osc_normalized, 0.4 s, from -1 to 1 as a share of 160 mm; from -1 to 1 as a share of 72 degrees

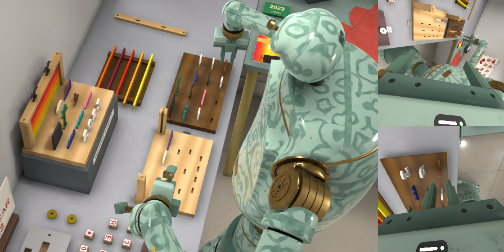R 200 -548 76, 0 1 -100, -100 -5 0, 22. L 314 140 298, -9 -77 -64, -7 -63 77, 110. Base. Camera 269 944 1628, 1 -61 -80, -99 -13 9

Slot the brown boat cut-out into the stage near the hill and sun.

[0.000, -0.095, -0.199, 0.000, -0.003, -0.092, 0.60, 0.000, 0.000, 0.000, 0.000, 0.000, 0.000, -1.00, 0.000, 0.000, 0.000]
